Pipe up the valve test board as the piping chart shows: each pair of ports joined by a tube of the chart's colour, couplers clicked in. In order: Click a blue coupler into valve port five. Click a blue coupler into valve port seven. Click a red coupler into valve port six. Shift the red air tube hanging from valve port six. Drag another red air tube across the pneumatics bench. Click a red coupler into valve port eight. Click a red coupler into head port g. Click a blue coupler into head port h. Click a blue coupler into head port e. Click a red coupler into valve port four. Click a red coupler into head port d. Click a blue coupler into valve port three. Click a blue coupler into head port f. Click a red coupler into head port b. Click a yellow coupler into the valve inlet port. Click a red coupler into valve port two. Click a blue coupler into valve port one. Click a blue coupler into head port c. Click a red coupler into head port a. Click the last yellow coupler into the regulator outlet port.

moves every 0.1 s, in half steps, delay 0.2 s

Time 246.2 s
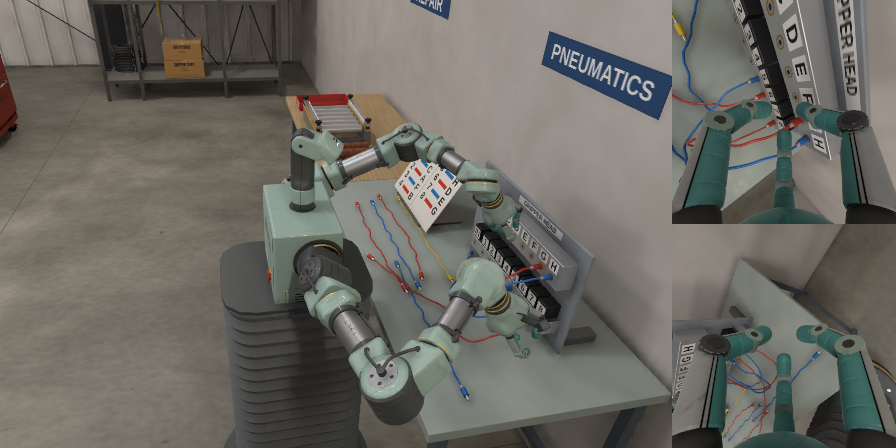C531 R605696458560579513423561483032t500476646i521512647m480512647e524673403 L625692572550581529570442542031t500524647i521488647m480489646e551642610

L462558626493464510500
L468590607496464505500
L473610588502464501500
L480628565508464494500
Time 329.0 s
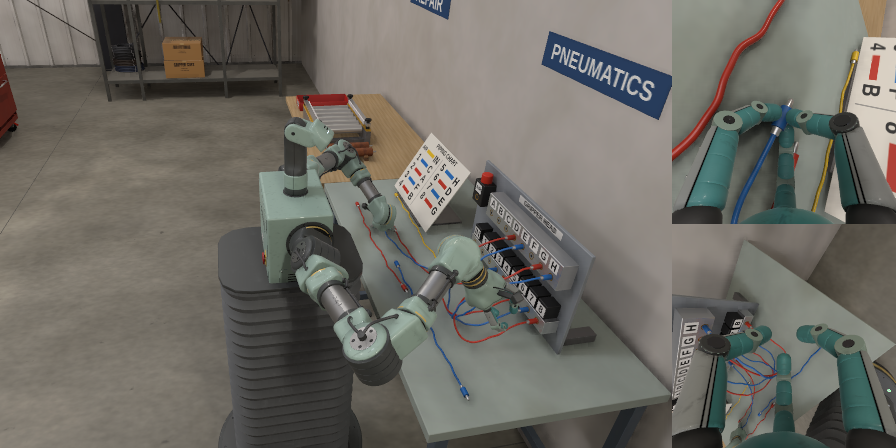C531 R599696478560579513423561484032t500476646i521512647m480512647e517674424 L552773705509564577507423563010t500511642i514497644m486496643e504695698

L498450501
L498450501
L498464499
L498478499
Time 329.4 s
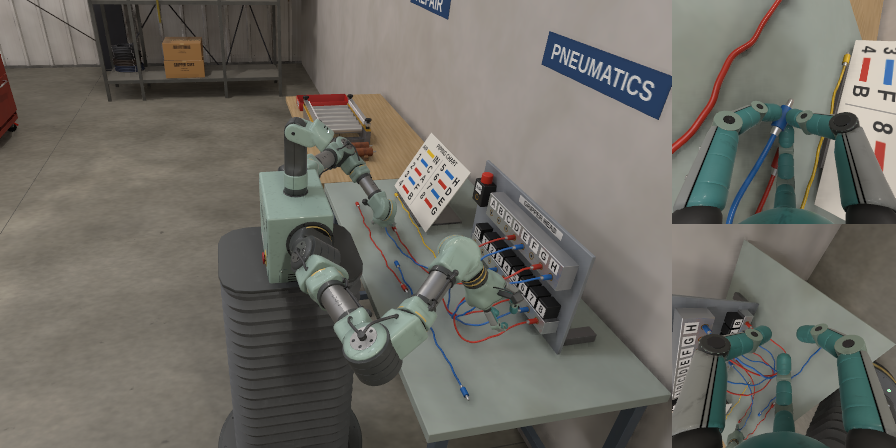C531 R599696478560579513423561484032t500476646i521512647m480512647e517674424 L552766705509564577507423563010t500511642i514497644m486496644e502691699

hold
Li484503491
hold
hold
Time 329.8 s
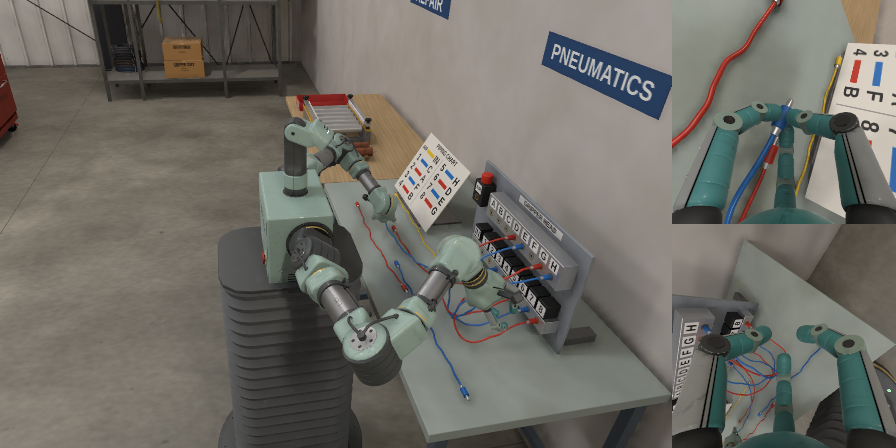C531 R599696478560579513423561484032t500476646i521512647m480512647e517674424 L552764705509564577507423563010t500511642i514497644m486496644e501690700

L501474496
L508452486500502500500i484502492
L536436463498510499500
L567438439496520501500
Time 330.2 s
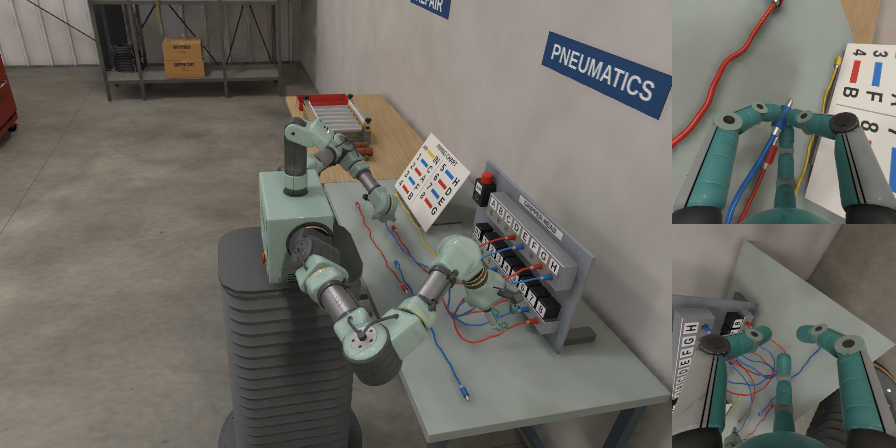C531 R599696478560579513423561484032t500476646i521512647m480512647e517674424 L552762704509564577507423563010t500511642i514497644m486495644e501689700

L589446418493528502500
L600452405493532502500m514503493
L598456398494534500500
L595456393492534500500
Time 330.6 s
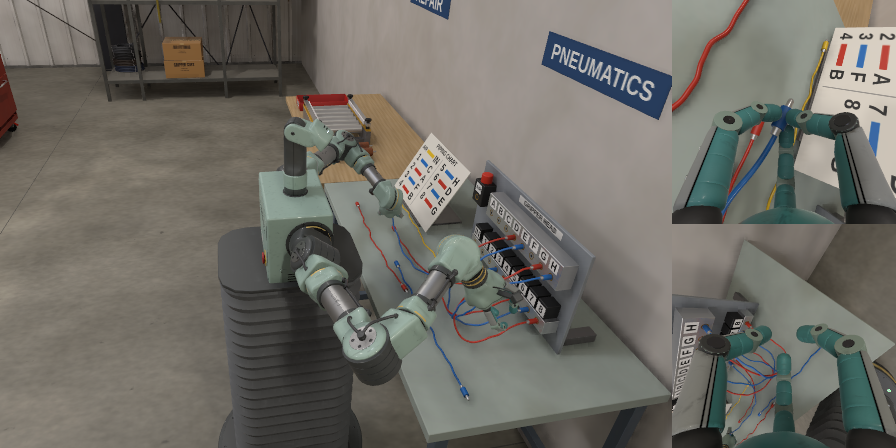C531 R599696478560579513423561484032t500476646i521512647m480512647e517674424 L563753695516565574514424564010t500511642i513496644m486495644e509684696

L589454391494534498500i483502491m514504493
L586452388494534500500
L580452386494534498500
L577450383496534499500
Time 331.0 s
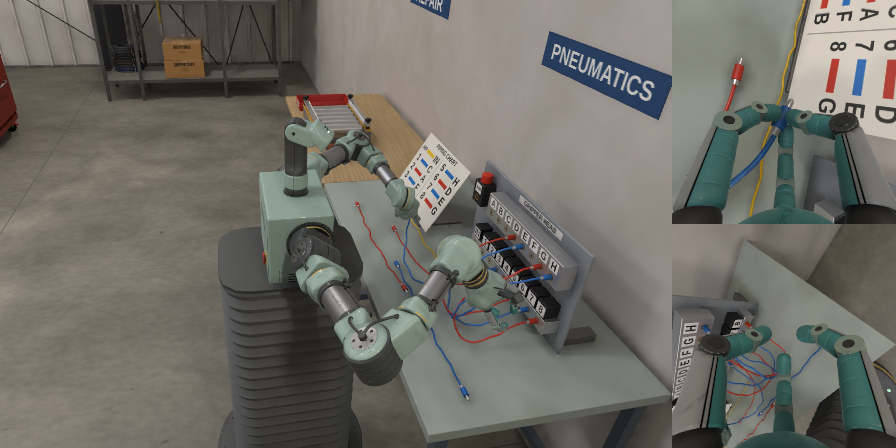C531 R599696478560579513423561484032t500476646i521512647m480512647e517674424 L578747678529568568526427563010t500511642i513496644m486495644e521681688

L573448382496534499500
L570448379496534499500
L564446377497534497500
L560446376497534497500
